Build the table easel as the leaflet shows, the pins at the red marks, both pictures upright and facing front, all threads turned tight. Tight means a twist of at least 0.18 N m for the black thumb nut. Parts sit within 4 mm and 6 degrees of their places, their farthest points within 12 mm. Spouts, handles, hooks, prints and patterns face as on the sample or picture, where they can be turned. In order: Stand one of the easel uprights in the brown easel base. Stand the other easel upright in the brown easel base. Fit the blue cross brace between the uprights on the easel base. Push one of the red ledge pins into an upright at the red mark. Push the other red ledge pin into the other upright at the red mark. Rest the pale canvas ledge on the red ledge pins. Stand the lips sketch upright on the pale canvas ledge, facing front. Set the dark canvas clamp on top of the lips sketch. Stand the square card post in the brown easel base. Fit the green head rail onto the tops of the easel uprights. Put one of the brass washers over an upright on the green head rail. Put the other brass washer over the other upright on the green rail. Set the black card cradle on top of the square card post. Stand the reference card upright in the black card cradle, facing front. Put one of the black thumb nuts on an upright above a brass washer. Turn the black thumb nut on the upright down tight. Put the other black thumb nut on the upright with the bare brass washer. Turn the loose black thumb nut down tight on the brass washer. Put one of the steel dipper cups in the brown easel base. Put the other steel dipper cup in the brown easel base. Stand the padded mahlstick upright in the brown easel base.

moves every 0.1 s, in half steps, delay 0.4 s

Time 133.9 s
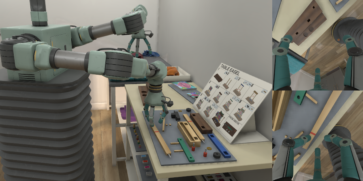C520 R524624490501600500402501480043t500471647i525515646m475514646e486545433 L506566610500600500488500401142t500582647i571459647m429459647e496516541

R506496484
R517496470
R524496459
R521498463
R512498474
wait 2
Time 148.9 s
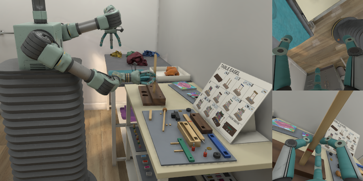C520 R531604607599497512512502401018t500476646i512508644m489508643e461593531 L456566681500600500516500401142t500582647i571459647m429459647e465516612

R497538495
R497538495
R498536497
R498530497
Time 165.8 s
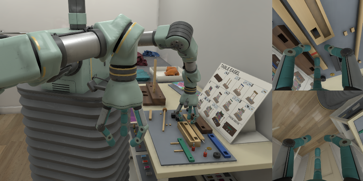C520 R495575371500600500587500549042t500471647i525515646m475515646e438525331 L570635519501600500401501488043t500529647i525484646m475484646e543525479

L519484507i500499500
Lm500499500
L502496503
hold
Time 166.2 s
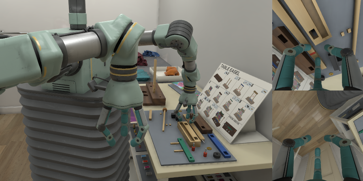C520 R495575371500600500587500549042t500471647i525515646m475515646e438525331 L570633519500600500401500489043t500529647i526486646m474486646e543524478

hold
hold
hold
L505506504
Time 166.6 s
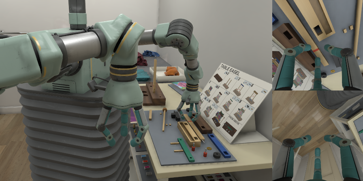C520 R495575371500600500587500549042t500471647i525515646m475515646e438525331 L572632519500600500401500489043t500529647i526485646m474485646e543523479

L511514502
L512520504
L508520502e510516512
L502516503e507514507
L497514502e505512504
L494510502e503512501
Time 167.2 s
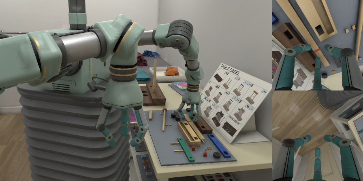C520 R495575371500600500587500549042t500471647i525515646m475515646e438525331 L573633519500600500401500488043t500529647i526485646m474485647e543524480

L491512501
L488516500
L487518501
L486520500i499500501m501501501
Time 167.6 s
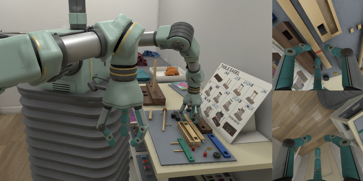C520 R495575371500600500587500549042t500471647i525515646m475515646e438525331 L574635519500600500401500489043t500529647i526486646m474485646e544526481

L486522500
L486524500i499501502
hold
Lm501502502
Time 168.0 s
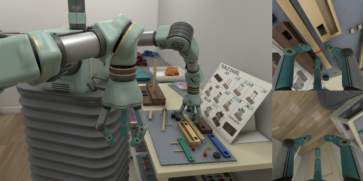C520 R495575371500600500587500549042t500471647i525515646m475515646e438524331 L574636519502600500401502488044t500529647i526485646m474484646e544526481

hold
hold
L491516501i499502502m501503502
L494508502
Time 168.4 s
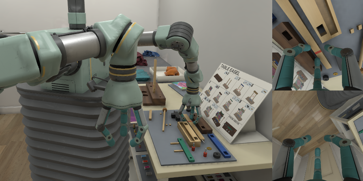C520 R495575371500600500587500549042t500471647i525515646m475515646e438524331 L574636519502600501401502488044t500529647i526484646m474484646e544526480

L497502502
L501500502
L501502502m500502500
L499504503
L495506503
L491506501i500498500
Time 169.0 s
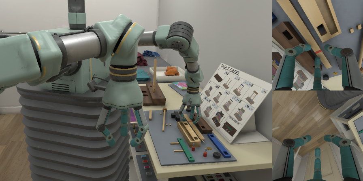C520 R495575371500600500587500549042t500471647i525515646m475515646e439524331 L574635519502600501401502488043t500529647i525486647m475485648e544526480

L487506501m500499499
L483506499
L479506501i500499500
L478504500m500499500
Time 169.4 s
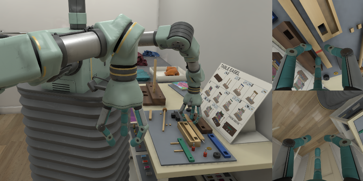C520 R495575371500600500587500549042t500471647i525515646m475515646e438525331 L575635519500600500401500489041t500529647i525487648m475487648e544526481

L485500502i501502500
L494496502i501503500
hold
Li501502500
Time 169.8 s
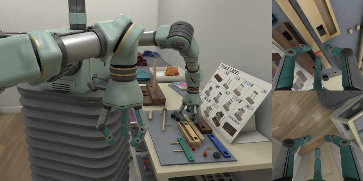C520 R495575371500600500587500549042t500471647i525515646m475515646e438525331 L573635519501600500401501488043t500529647i525483647m475486647e544525480

hold
hold
Li500499500
hold
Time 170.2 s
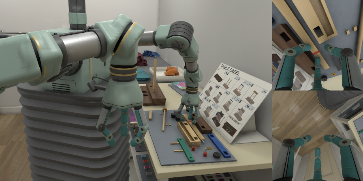C520 R495575371500600500587500549042t500471647i525515646m475515646e438525331 L572635519500600500401500488042t500529647i525485647m475486647e544525480

hold
L502496499508510497500
L507494493516520495500
L511492488523530492500e468512447
L512490485528534492500e470496457
L515490486530538491500e477476475
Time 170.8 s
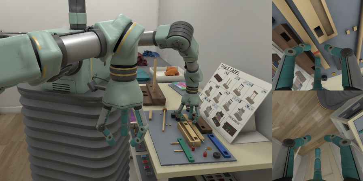C520 R495575371500600500587500549042t500471647i525515646m475515646e438525331 L572635519500600500401500489043t500529647i526485647m475486647e544525480

L516490488530538491500e485470488
L515490493522528493500e491480494
L508494497e495490496
hold
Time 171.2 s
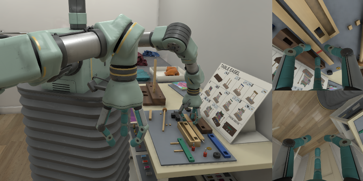C520 R495575370500600500587500549042t500471647i525515646m475515646e438525331 L574634517505599513400504505043t500529647i526485647m475486647e540526473

L497500502502502499500
L497498502
hold
hold
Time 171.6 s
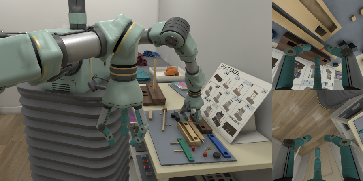C520 R495575371500600500587500549042t500471647i525515646m475515646e438524331 L577633516511597523402506520043t500529647i526485647m475486647e538522472

L499498517502508503500
L500498531504516507500
L502498541506522510500
L501498539506520510500
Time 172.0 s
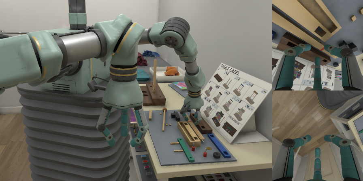C520 R495575371500600500587500549042t500471647i525515646m475515646e438525331 L577633516511597523402507521043t500529647i526485647m475486647e537521472

L501502528506514506500
L501508516504508502500
L499510506
L498508504
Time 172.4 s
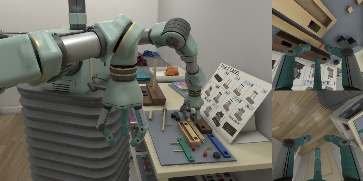C520 R495575371500600500587500549042t500471647i525515646m475515646e438525331 L577633520510596525404502529043t500529647i526485647m475486647e539522473

L497504502
hold
hold
L494500502
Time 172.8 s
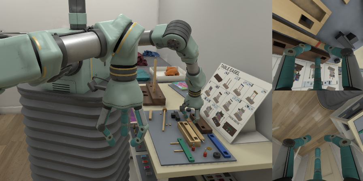C520 R495575371500600500587500549042t500471647i525515646m475515646e438525331 L577634523509596527406500533043t500529647i526485647m475486647e540524474

L489500502
L486500500
L484500501
L484500501i500501500
L484500501
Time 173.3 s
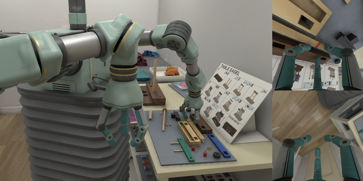C520 R495575371500600500587500549042t500471647i525515646m475515646e438525331 L577634523509596527406500533043t500529647i526485647m475485647e540524474

L485500502m501501499
L489500502
L492498503
L498492504
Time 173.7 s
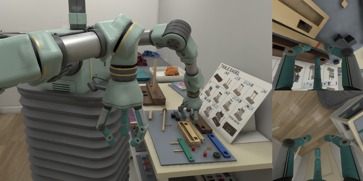C520 R495575371500600500587500549042t500471647i525515646m475515646e438525331 L575635522510596527406500533043t500529647i525485647m474485647e540524474

L499486503498498501500m500501500
L501484502494492502500
L500488500489482502500m500500501
L496492498482474502500
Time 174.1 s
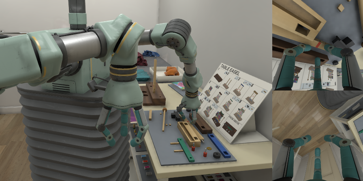C520 R495575371500600500587500549042t500471647i525515646m475515646e438525331 L574635522510596527406500533043t500529647i525485647m475485646e539523474

L493496497479466501500
L493496497475464502500
L493496497475462502500
L493494497475462502500e519490538
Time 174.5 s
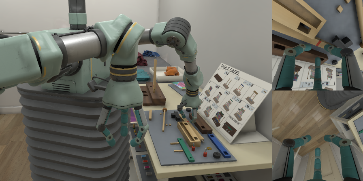C520 R495575371500600500587500549042t500471647i525515646m475515646e438525331 L574633522508597525405500530042t500529647i525486647m474486646e539522474

L491496496475464502500
L491496496479468501500
L493498497482474502500e512496526
hold
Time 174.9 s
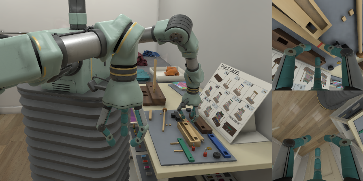C520 R495575371500600500587500549042t500471647i525515646m475515646e438525331 L573633521503599514401501511043t500529647i525486647m474485647e542519480

hold
hold
hold
hold
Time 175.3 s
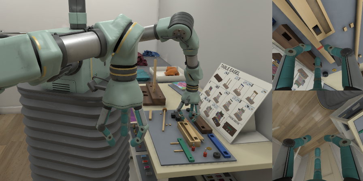C520 R495575371500600500587500549042t500471647i525515646m475515646e438525331 L572632519500600502400500492043t500529647i525486647m475485647e545517486

L495506508500492500500
L494514513500486500500
L492522514500484500500
L494528513500488500500
L495528508
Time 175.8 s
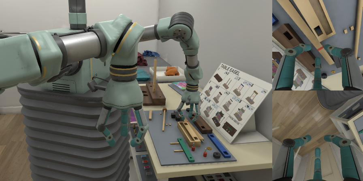C520 R495575371500600500587500549042t500471647i525515646m475515646e438525331 L572632519500600500401500489043t500529647i525486647m475485647e545517487

L496524505e506528498
L497514502e502524492
Le500514493
hold
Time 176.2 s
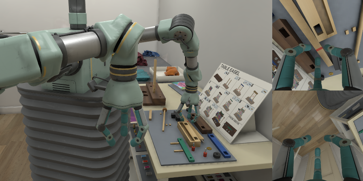C520 R495575371500600500587500549042t500471647i525515646m475515646e438525331 L571635521500600500402500482043t500529647i525486647m475485647e547519488

hold
L499500503t500496500i496502500m505502500
Lt500489500i491505500m505503500
Li495503500m505503500
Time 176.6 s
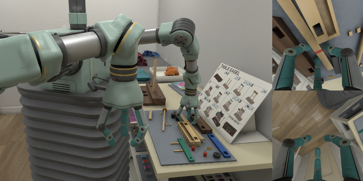C520 R495575371500600500587500549042t500471647i525515646m475515646e438525331 L571638521500600500402500480042t500529647i525486647m475486647e547523487

Lt500495500i495503500m506503499
Lt500501499i500501499m506503499
Li500501499m506504499
Lt500493498i495504498m504503498
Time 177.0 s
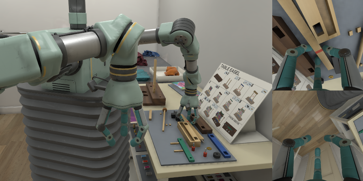C520 R495575371500600500587500549042t500471647i525515646m475515646e438525331 L571638521500600500402500480033t500523647i521488647m477487647e547523488

Lt500486495i487508494m510507494
Lt500482492i480512489m518511489
Lt500482492i482513489m518513489
Lt500481492i489513493m512512493
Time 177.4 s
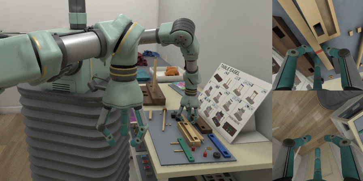C520 R495575371500600500587500549042t500471647i525515646m475515646e438525331 L571639521500600500402500480030t500524647i520488647m481488647e547523488

Lt500482492i495513495m504512496
Li497513496m502512497
hold
Lt500481491i497514496m502513497
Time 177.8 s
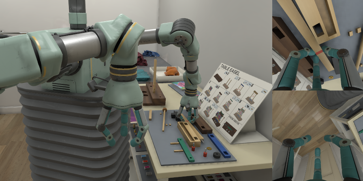C520 R495575371500600500587500549042t500471647i525515646m475515646e438525331 L571639521500600500402500481015t500521646i507490642m492490642e547523488

hold
Li498515495m501513496
Lt500490496i498505498m502505498
Lt500499500i500500499m500500499
Lt500501500i501499500m499499500
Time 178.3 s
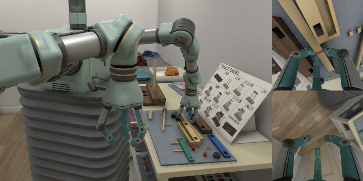C520 R495575371500600500587500549042t500471647i525515646m475515646e438525331 L571639521500600500402500481015t500521647i508490643m492490643e547523488

Lt500503500i503499500m497499500
Lt500504499i504499500m496499500
Lt500505499i509498501m492498501
Lt500505500i511498502m490499503
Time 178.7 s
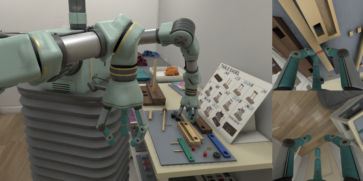C520 R495575371500600500587500549042t500471647i525515646m475515646e438525331 L571639521500600500402500481017t500522647i508489643m492488643e547523488

Lt500501500i509499502m491499503
Li506500502m494500502
Lm496500501
Li502500501
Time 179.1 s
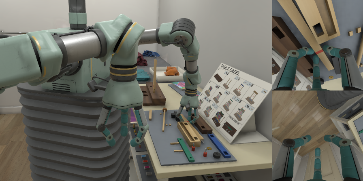C520 R495575371500600500587500549042t500471647i525515646m475515646e438525331 L571639521500600500402500481028t500527646i514487644m486487643e547523488

hold
hold
L500498496
L500496488
L501498483
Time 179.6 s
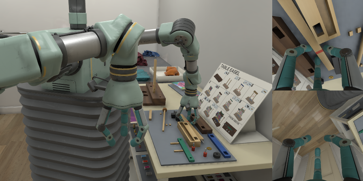C520 R495575371500600500587500549042t500471647i525515646m475515646e438525331 L571639521500600500402500481037t500527646i522487646m477487646e547523488

L500498486500502500500i501500500
L499500491
hold
hold
hold
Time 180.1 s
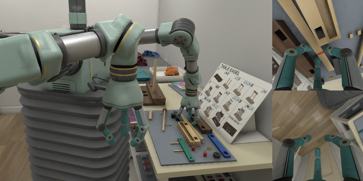C520 R495575371500600500587500549042t500471647i525515646m475515646e438525331 L572639519500600500402500480037t500527646i522487646m477487646e547523486

Lt500496500i497502500m503502500
hold
Lt500496500i496502500m503502500
Lt500496500i496502500m504502500
Lt500501500i496503500m499500500
Lt500501500i495503500m499500500
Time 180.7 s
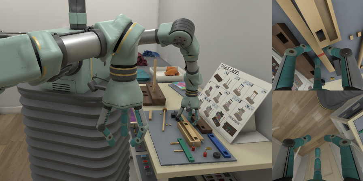C520 R495575371500600500587500549042t500471647i525515646m475515646e438525331 L572639518500600500402500481036t500526646i523487646m478487646e546523485

L498500504t500496498i496503498m504503498
Lt500489496i489507494m512507495
Lt500484494i483510490m518511491
Lt500484493i484511491
Lt500483493i490510494m509510494
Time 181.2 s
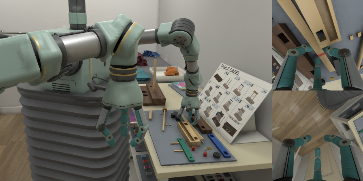C520 R495575371500600500587500549042t500471647i525515646m475515646e438525331 L572638518500600500402500481031t500524647i520488647m480488646e546523485

Lt500484493i493509495m507509494
hold
hold
L501484502
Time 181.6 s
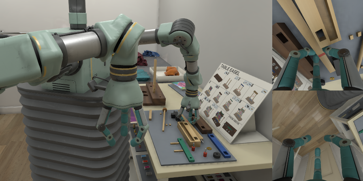C520 R495575371500600500587500549042t500471647i525515646m475515646e438525331 L572639518500600500402500481016t500522646i508490642m492490642e546523485

L502464503499500498500
L502430511501498497500
L496406527500496496500
L479410568500492488500i494510495m505510496e490432525
L463430609499488479500e505450549
L443452641497482473500e520472573
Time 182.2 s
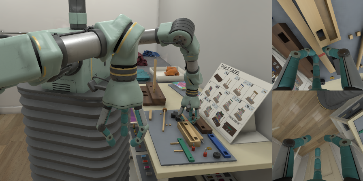C520 R495575371500600500587500549042t500471647i525515646m475515646e438525331 L572637518500600500402500482015t500522646i507490642m493490642e546522485

L433462652496478467500e529494579
L423466651494474461500e534500606
L414466647493472455500
L406466643489468450500
